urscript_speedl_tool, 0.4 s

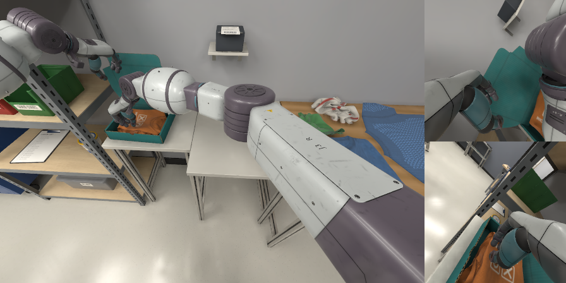R -405 512 580, -1 98 18, -99 -3 11, 11, tips 21 42 153, 30 74 154, 6 74 154. L -435 300 664, -24 90 37, -52 20 -83, 39, tips 21 -28 153, 30 -88 154, 5 -88 155. Base. Head 0 48. Camera 584, 0 74 67, 100 0 0

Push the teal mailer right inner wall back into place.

speedl(in_tool([-0.008, -0.011, -0.048, 0.00, 0.00, 0.00]), a=5) # right
rq_move(222) # right
set_thumb([0.000, -0.007, 0.000]) # right
set_index([0.000, 0.000, 0.000]) # right
set_middle([0.000, 0.004, 0.000]) # right
speedl(in_tool([0.000, 0.000, 0.000, 0.00, 0.00, 0.00]), a=5) # left
rq_move(170) # left
set_thumb([0.000, 0.000, 0.000]) # left
set_index([0.000, 0.000, 0.000]) # left
set_middle([0.000, 0.000, 0.000]) # left
set_base([0.000, 0.000, 0.000])
set_head([0.00, 0.00])
